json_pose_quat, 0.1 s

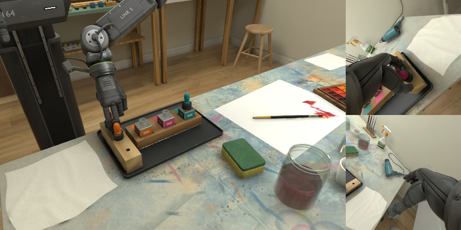R 570 -141 347, 0 0 -100, 100 0 0, 81, tips 13 -10 103, 18 89 104, 3 90 105, -11 90 102, -24 88 86. L 498 30 61, 0 0 -100, -97 22 0, 41, tips 13 -12 104, 20 -66 105, 5 -66 105, -8 -34 55, -18 -33 50. Base. Camera 1001 -169 442, -64 52 -57, 63 77 -1
{"right": {"position": [0.570, -0.141, 0.347], "rotation": [0.001, -0.707, -0.707, 0.001], "gripper": 0.081, "thumb": [0.013, -0.010, 0.103], "index": [0.018, 0.089, 0.104], "middle": [0.003, 0.090, 0.105], "ring": [-0.011, 0.090, 0.102], "little": [-0.024, 0.088, 0.086]}, "left": {"position": [0.498, 0.030, 0.061], "rotation": [0.002, -0.623, 0.782, 0.000], "gripper": 0.041, "thumb": [0.013, -0.012, 0.104], "index": [0.020, -0.066, 0.105], "middle": [0.005, -0.066, 0.105], "ring": [-0.008, -0.034, 0.055], "little": [-0.018, -0.033, 0.050]}, "base": [0.000, 0.000, 0.000]}

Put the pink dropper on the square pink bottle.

{"right": {"position": [0.570, -0.142, 0.347]}, "left": {"gripper": 0.035, "thumb": [0.012, -0.017, 0.104], "index": [0.019, -0.061, 0.105], "middle": [0.006, -0.062, 0.105], "ring": [-0.009, -0.034, 0.055]}}
